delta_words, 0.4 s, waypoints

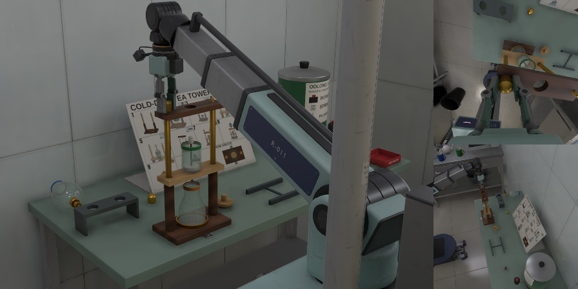R -130 412 1476, 0 100 0, 58 0 81, 27. Base. Camera 791, 0 33 94, 100 0 0

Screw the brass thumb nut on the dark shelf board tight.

R down 1 cw 6 close 26 B500500500
